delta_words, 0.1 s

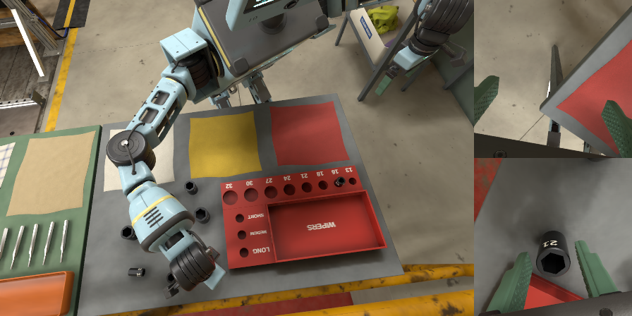R -118 734 1, 1 100 0, -79 0 62, 47. L 437 573 498, 0 100 0, -84 0 -55, 110. Base. Camera 775, -5 91 41, 100 6 0

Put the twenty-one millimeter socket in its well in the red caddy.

R down 4 tipaway 0 B500500500
